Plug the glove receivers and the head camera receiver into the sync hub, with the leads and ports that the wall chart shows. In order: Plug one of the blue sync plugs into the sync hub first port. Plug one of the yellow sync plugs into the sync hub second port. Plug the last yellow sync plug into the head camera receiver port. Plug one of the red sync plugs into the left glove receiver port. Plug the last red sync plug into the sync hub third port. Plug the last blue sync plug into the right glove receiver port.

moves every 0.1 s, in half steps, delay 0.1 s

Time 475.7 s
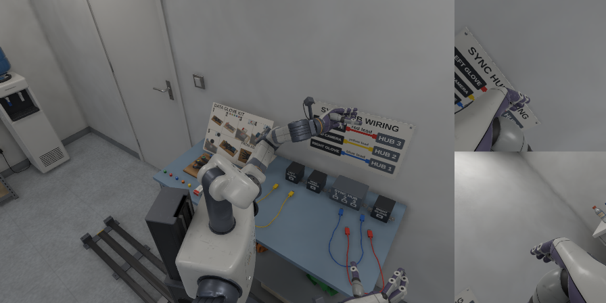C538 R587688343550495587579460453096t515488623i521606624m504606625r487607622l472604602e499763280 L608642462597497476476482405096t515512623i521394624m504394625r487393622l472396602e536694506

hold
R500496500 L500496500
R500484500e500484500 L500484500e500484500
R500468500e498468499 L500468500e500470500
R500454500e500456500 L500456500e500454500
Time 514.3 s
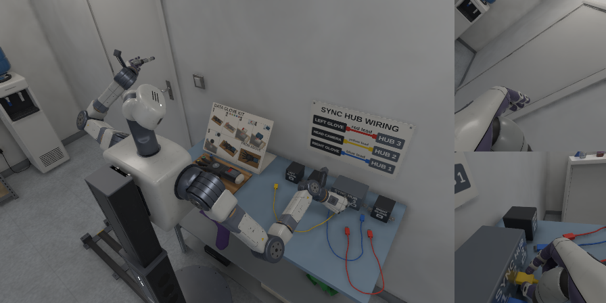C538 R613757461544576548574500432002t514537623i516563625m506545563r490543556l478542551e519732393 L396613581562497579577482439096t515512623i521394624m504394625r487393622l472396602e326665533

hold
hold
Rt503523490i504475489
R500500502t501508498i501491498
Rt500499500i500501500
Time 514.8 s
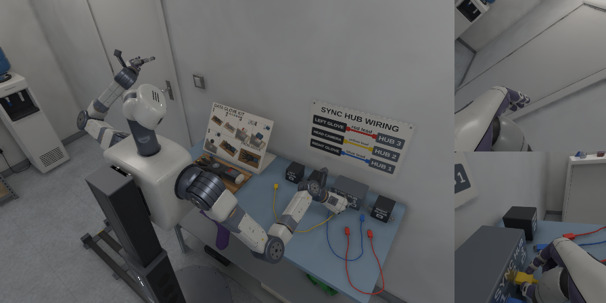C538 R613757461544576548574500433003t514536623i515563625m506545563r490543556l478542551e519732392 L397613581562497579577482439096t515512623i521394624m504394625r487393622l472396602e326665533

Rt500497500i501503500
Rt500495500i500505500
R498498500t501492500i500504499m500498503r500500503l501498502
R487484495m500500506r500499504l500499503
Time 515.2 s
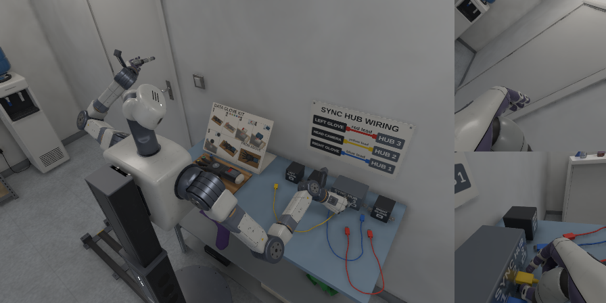C538 R613757461544576548574500433009t514532624i516567626m506545563r490543556l478542551e519732392 L396613581562497579577482439096t515512623i521394624m504394625r487393622l472396602e326665533

R473470491i500499500m500500506r500498507l501498506e496498476
R446460495500496500500m500500506r500499504
R423460504500490500500t500499501m500500502r500501503l500500503
R408468515500484500500i499499500m500500502r500500502l500500502
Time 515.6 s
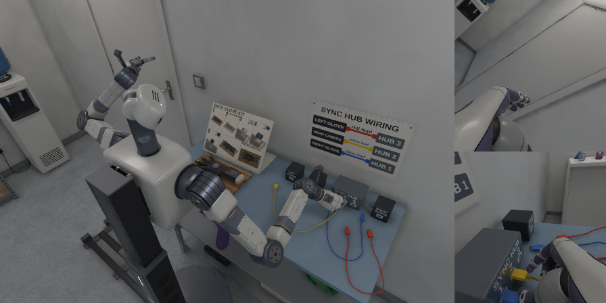C538 R605751460543576548575500434014t515527624i516568625m507544570r490541562l479539557e518732388 L397613581562497579577482439096t515512623i521394624m504394625r487393622l472396602e326665533

R402476523498480500500m500500502l500500502e471510468
R398484531498478500500e472508471
R401488533499476498500m500500502r500500502e474508473
R403494536500474498500m500500502r500500502e472508479
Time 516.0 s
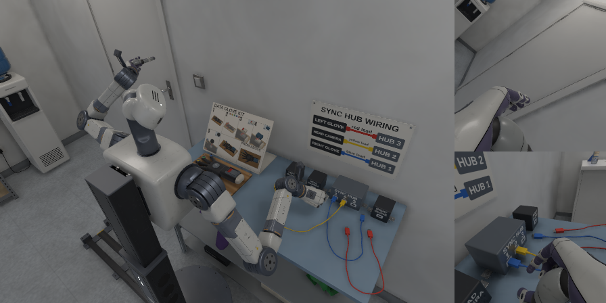C538 R585746465537576553583499445014t515526625i515567625m507544572r490541564l479540559e512734382 L396613581562497579577482439096t515512623i521394624m504394625r487393622l472396602e326665533

R404498538500472500500r500499501e474508481
R403500542500472500500r500499501e476508488
R405504545500474500500e477508492
R407506545500474500500e477510501
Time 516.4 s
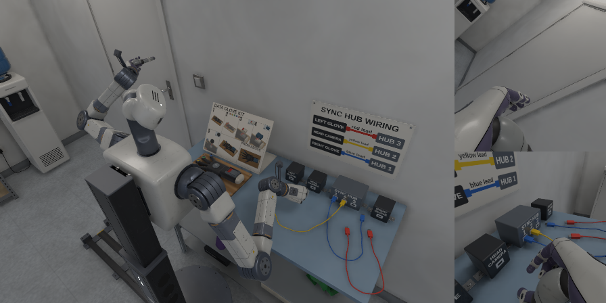C538 R565746473527576559592498461014t515526625i515567625m507544574r490540566l479540559e506736378 L396613581562497579577482439096t515512623i521394624m504394625r487393622l472396602e326665533

R408512547500476500500e476512506
R413516551500480498500e475514517
R424522551500484498500
R445524546500488500500
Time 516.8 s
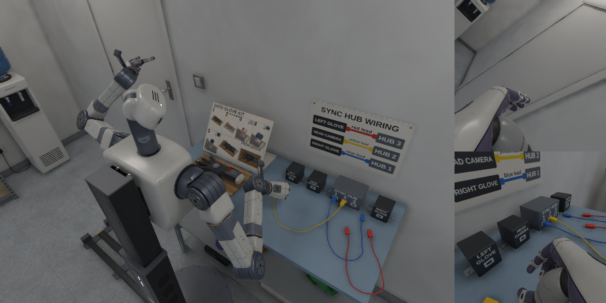C538 R546748483518576562597497476014t515526625i515567625m507544574r490540566l479540559e501738380 L396613581561497579577482439096t515512623i521394624m504394625r487393622l472396602e326665533

R469526536
R487516519
hold
R500500500
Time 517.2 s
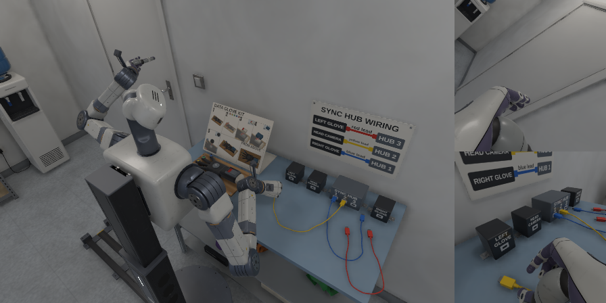C538 R540752489516576563598497480014t515526625i515567625m507544574r490540566l479540559e497741384 L396613581562497579577482439096t515512623i521394624m504394625r487393622l472396602e326665533

hold
hold
R506512516500504500500t500496500i500503500
R512526534500508500500
R516538545500510500500t500497500i500503500e493510552
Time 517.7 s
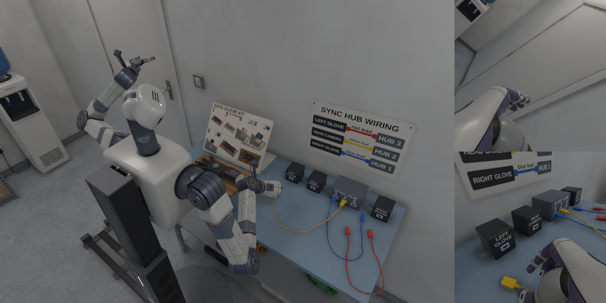C538 R541754491516576563598497478017t515525625i515569625m507544574r490540566l479540559e497741386 L396613581562497579577482439096t515512623i521394624m504394625r487393622l472396602e326665533

R516544543500510500500e496508550
R513540530500508500500e496504534
R506532516
R503518503
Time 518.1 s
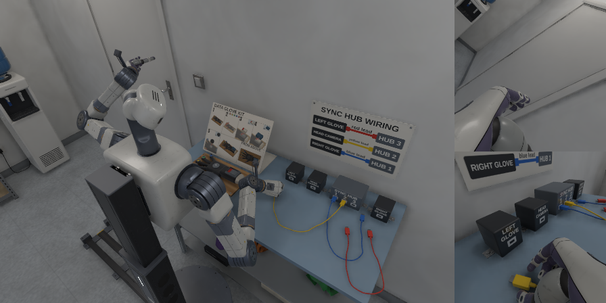C538 R544763499520576561596497472019t515523625i515571625m507544574r490540566l479540559e495743395 L396613581561497579577482439096t515512623i521394624m504394625r487393622l472396602e326665533

hold
hold
hold
R500502500t498506500i500494500
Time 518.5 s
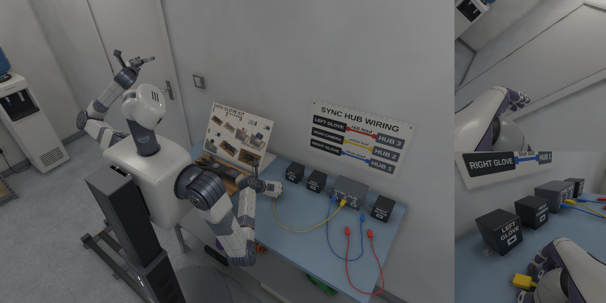C538 R544763499520576562596497472019t517523625i515571625m507544574r490540566l479540559e495743395 L396613581562497579577482439096t515512623i521394624m504394625r487393622l472396602e326665533

R500498500
Ri500494500
Rt499506500i501494500
Ri500494500
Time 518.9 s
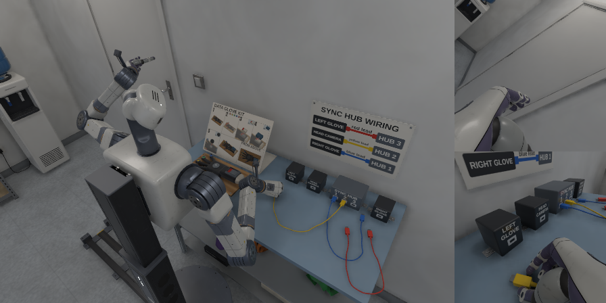C538 R544763499520576561596497472010t516529625i515564626m507544574r490540566l479540559e495743396 L396613581562497579577482439096t515512623i521394624m504394625r487393622l472396602e326665533

Rt499505500i500494500
Rt499501499i500498499
R500500500t500508497i501492497m500500499r500500499
Rt501515495i502486495m500500497r500500497l500500498
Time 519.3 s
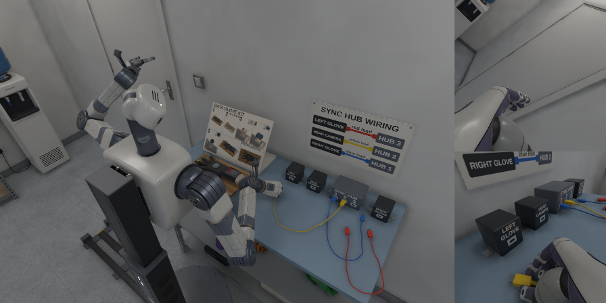C538 R544763499520576561596497472007t515531625i515561626m507544574r490540566l479540559e495743396 L396613581562497579577482439096t515512623i521394624m504394625r487393622l472396602e326665533

Rt502520493i503482493
Rt502519494m500500497r500500497l501500497
R500490498t502516495i503485495m500500497r500500497
R499474494500502500500t501510497i502491497m500500497r500500497l501501498
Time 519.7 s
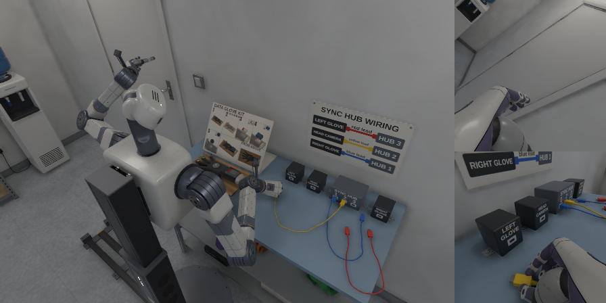C538 R544763499520576561596497472005t515532624i516560625m507544571r490540563l479540557e495743396 L396613581562497579577482439096t515512623i521394624m504394625r487393622l472396602e326665533

R509456482500510500500t501508498i501493498m500500497r500500497l500500498
R523442464500522500500m500500497r500500497l500500498
R541444450501530502500m500500497l500500498e506500510
R557462442501536502500t501510497i501490497m500500497r500501497l500501498e511498507
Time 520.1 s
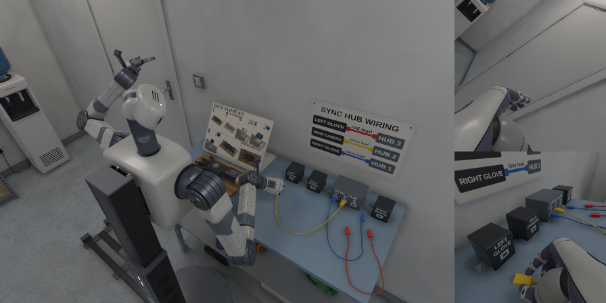C538 R547753493526576559593497462005t515532624i516561625m507544567r490540559l479540554e495743396 L396613581562497579577482439096t515512623i521394624m504394625r487393622l472396602e326665533

R572482440501540502500t501512496i502488496m500500497l500501498e512498509
R578498443500540502500t501514496i502486496e509496513
R582512450500538502500t501512496i502488496m500501498r499501499l500501499e512496517
R586524459500536502500t501510498i502490497l500501499e517494523
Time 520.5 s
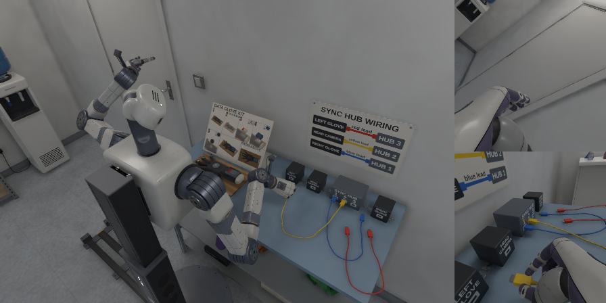C538 R562750481540576551579499439005t515532624i515560625m507544564r491541557l478541552e497743398 L396613581562497579577482439096t515512623i521394624m504394625r487393622l472396602e326665533

R581530479501528502500t501509498i502491497r499501499e521494530
R569532505500516500500t501511497i502489496r500502499e523492532
R551526521500506500500t501513496i501488496
R531514524t502515495i502486495
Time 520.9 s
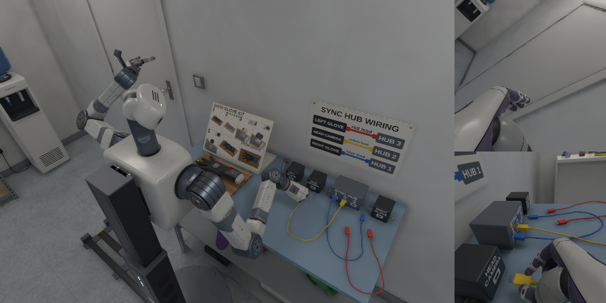C538 R578756479547577544568500427006t515532624i516560625m507545563r490542556l478542551e501741403 L397613581562497579577482439096t515512623i521394624m504394625r487393622l472396602e326665533

R517504516t502517494i502484494
Rt502511497i502490497
R500500502t501508498i501492498
hold
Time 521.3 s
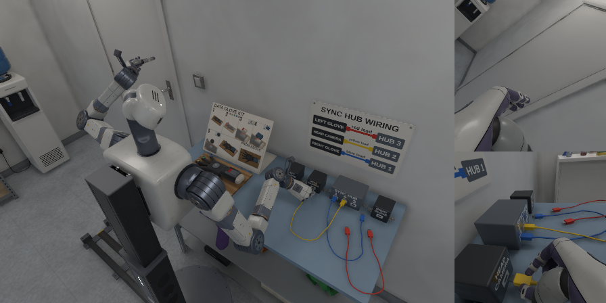C538 R581757481547577544568501427005t516532624i516560625m507545563r490543556l478542551e503740407 L396613581562497579577482439096t515512623i521394624m504394625r487393622l472396602e326665533

R500500502
hold
R503500505
R504500509
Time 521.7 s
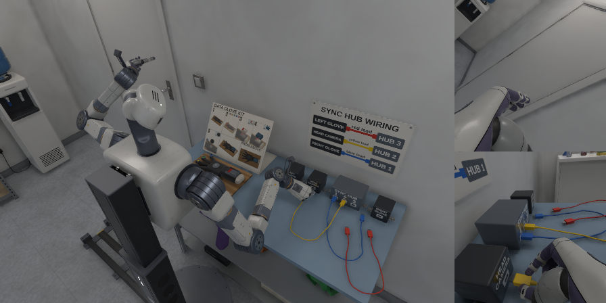C538 R581757482546577544568501427006t516532624i515561626m507545563r490543556l478542551e503740407 L396613581562497579577482439096t515512623i521394624m504394625r487393622l472396602e326665533

R507500512
R508500510
hold
Ri501491497
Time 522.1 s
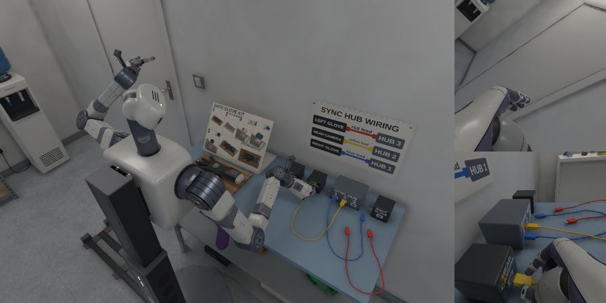C538 R582757483546577544568501427006t515532624i515561626m507545563r490543556l478542551e504740409 L396613581562497579577482439096t515512623i521394624m504394625r487393622l472396602e326665533

Rt502511497i502489496
Rt502513496i502487495
Rt502515495i502486495
R503502505t503523491i504478491m500500501
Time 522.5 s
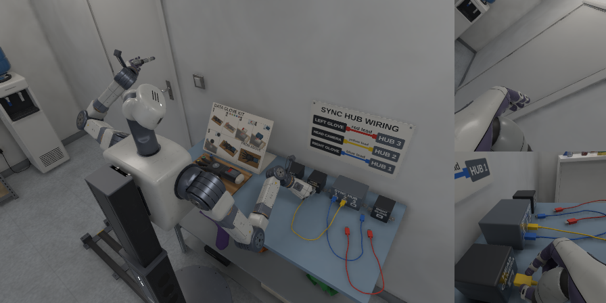C538 R582757483546577544568501427005t515532624i516560625m507545563r490543556l478542551e504740410 L396613581562497579577482439096t515512623i521394624m504394625r487393622l472396602e326665533

R503502511t504531487i506471486
R504502516i506470485
R506502518t505530487
R506502518m500500499
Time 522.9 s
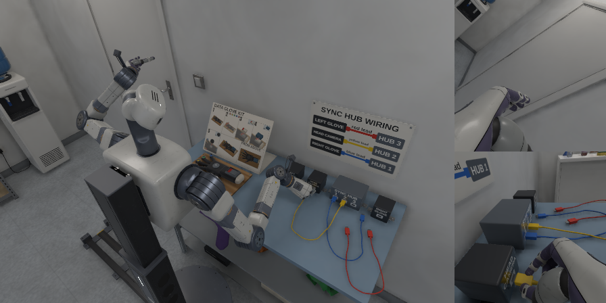C538 R583757484547577544568500427004t514534624i516560625m507545563r490543556l478542551e504739411 L396613581562497579577482439096t515512623i521394624m504394625r487393622l472396602e326665533

hold
hold
hold
R509504515
R512504517i506468484
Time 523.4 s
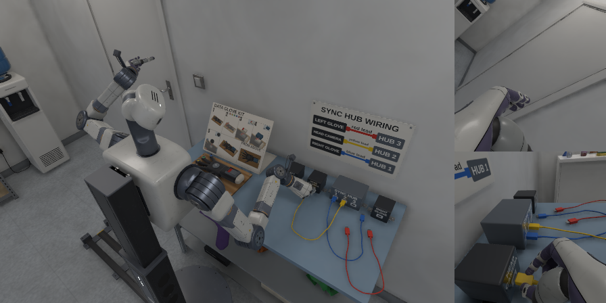C538 R583757485547577543568500426003t514535624i515561625m507545563r490543556l478542551e504739412 L396613581562497579577482439096t515512623i521394624m504394625r487393622l472396602e326665533

R512504519t507529486
R508504516
R506504518i506468484
R504504517
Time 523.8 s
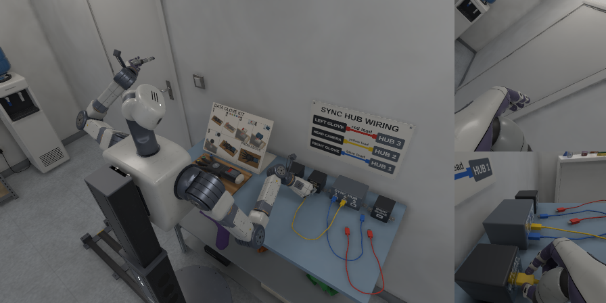C538 R584757486547577543568500426003t513536623i516561625m507545563r490543556l478542551e505739413 L396613581562497579577482439096t515512623i521394624m504394625r487393622l472396602e326665533

R502504511t509527488
R501502504
R501502502
R501502504
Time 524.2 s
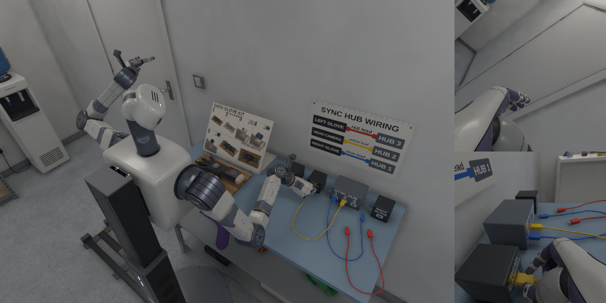C538 R584757486547577544568500427003t513536623i515562625m507545563r490543556l478542551e505739413 L396613581562497579577482439096t515512623i521394624m504394625r487393622l472396602e326665533

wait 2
Rt510528488
R499502504
R498500500
R497500497
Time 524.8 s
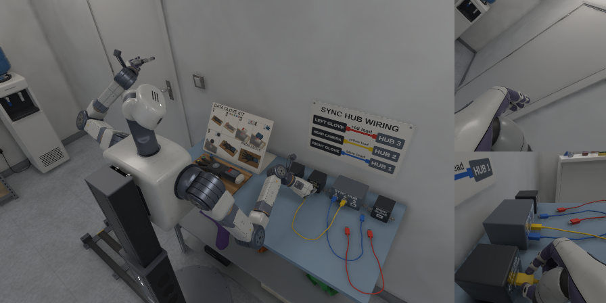C538 R584757486547577544568500427003t514535623i516562625m507545563r490543556l478542551e505739412 L396613581562497579577482439096t515512623i521394624m504394625r487393622l472396602e326665533

hold
hold
hold
R500500500t504516495i503483494
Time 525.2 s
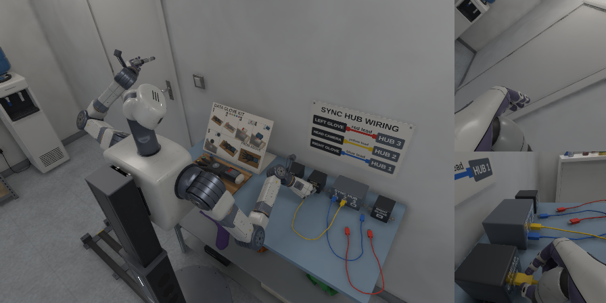C538 R583757485546577544568501427004t515534624i516561625m507545562r490543556l478542551e504739411 L396613581562497579577482439096t515512623i521394624m504394625r487393622l472396602e326665533

R501500502t499500500i500501500
Rt500498500i500502500
R501500502t500496500i499504500
Rt501493500i500505500m500500502r500499502l500499501
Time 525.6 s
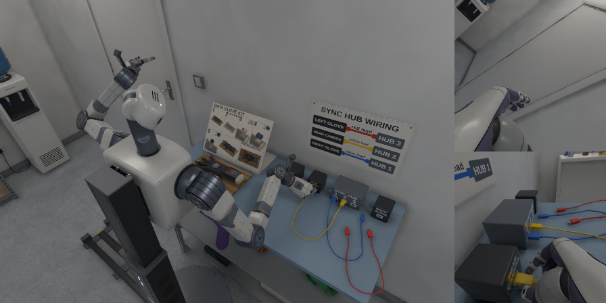C538 R584757485546577544568501427007t514532624i516564626m507545562r490543556l478542551e504739412 L396613581562497579577482439096t515512623i521394624m504394625r487393622l472396602e326665533

R499498498i499505500m500499506r500497503l500500503e505498495
R496484484i499502500m499500507r500499505l500499503e504500483
R494470466t500499500m499500506r500499503l501498506e504502468
R499462436500494498500i500499500m499500503r500500502
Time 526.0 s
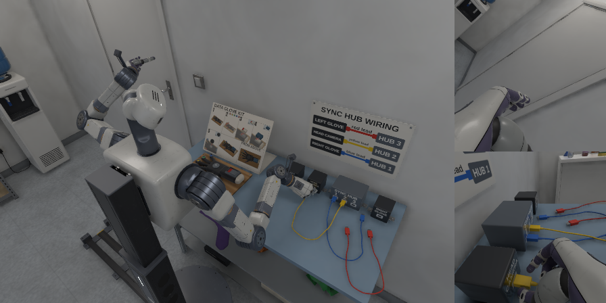C538 R583754482547577544568501427015t515526624i515568626m506545569r490541560l478541555e505739409 L396613581562497579577482439096t515512623i521394624m504394625r487393622l472396602e326665533

R506460409500488498500m500500502r500501504l500500503
R516468391500482498500m500500502r500500504l500500502
R524476386500476498500m500500502
R530484388499472498500m500500502e508466358
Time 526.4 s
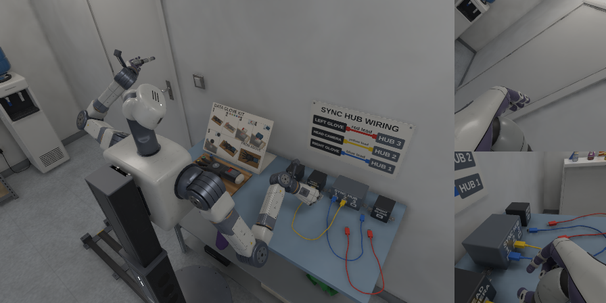C538 R585748465543576549575500434015t515526624i515568626m506544571r490541564l478540558e505739394 L396613581562497579577482439096t515512623i521394624m504394625r487393622l472396602e326665533

R533488389499470498500m500500502r500499501e507450353
R535494389500470498500r500499501l501500501e500438358
R538500388500468498500e494430367
R540504388500470498500m500499501r500500501e493422379 Le503504503
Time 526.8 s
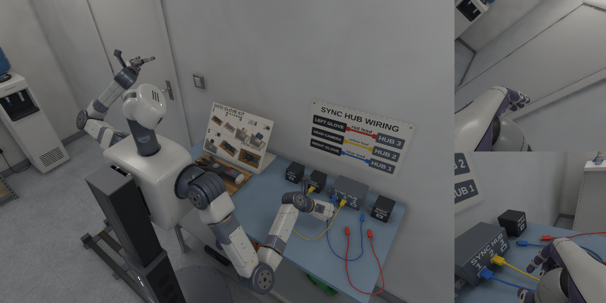C538 R591746443533576557587498451015t515526624i515568626m506544573r490540565l479539559e506730365 L397613581562497579577482439096t515512623i521394624m504394625r487393622l472396602e326665533

R541508393500472498500e495418396
R544512397500476498500m500500501e499416413
R543520408500480498500e506422435
R539526431500488498500
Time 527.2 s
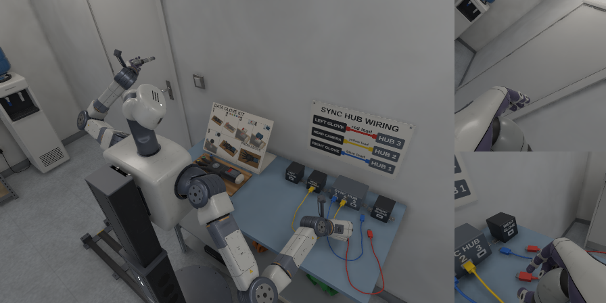C538 R600748422523575562595497469014t515526624i515568626m506543574r490540566l479539560e506714343 L396613581562497579577482439096t515512623i521394624m504394625r487393622l472396602e326665533

R530530462500494498500
R515520487
R505508497
hold
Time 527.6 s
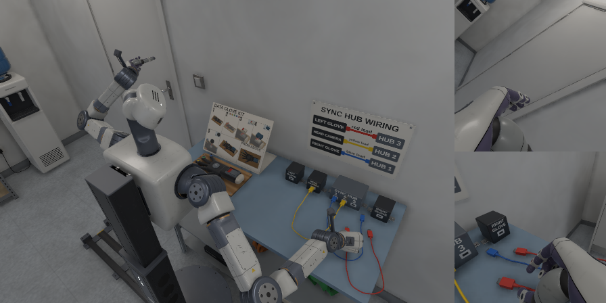C538 R605753415520575563596496473014t515526624i515568626m506544574r490540566l479539560e508706338 L397613581562497579577482439096t515512623i521394624m504394625r487393622l472396602e326665533

hold
hold
R508512518t500496500i500503500
R514524534
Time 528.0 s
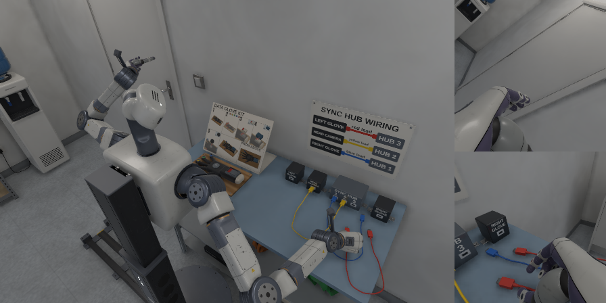C538 R605753415521575563596496473014t515526624i515568626m506544574r490540566l479539560e507707338 L396613581562497579577482439096t515512623i521394624m504394625r487393622l472396602e326665533

R520538546i500503500
R520544544
R515540532500498500500
R506532516
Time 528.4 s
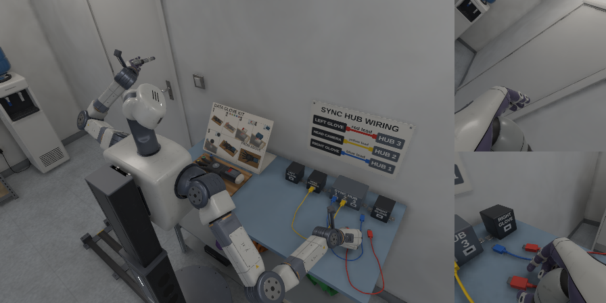C538 R609761424521575563596496473020t515523624i515571626m506544574r490540566l479539560e511713346 L396613581561497579577482439096t515512623i521394624m504394625r487393622l472396602e326665533

R501518504
hold
hold
Rt497499501
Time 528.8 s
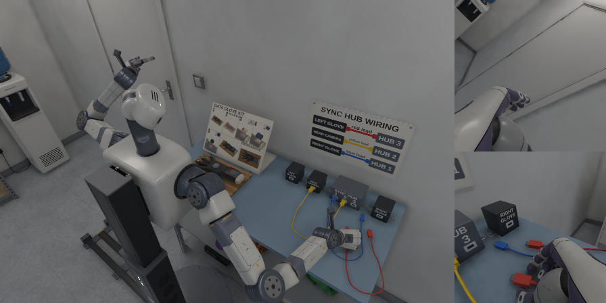C538 R609763425520575563596496474019t517524624i515571626m506544574r490540566l479539560e512715349 L396613581562497579577482439096t515512623i521394624m504394625r487393622l472396602e326665533

hold
R500504498t498503501i500494500
R500502500t498504500
R500500500t498505500i500494500
Rt498506500i500494500
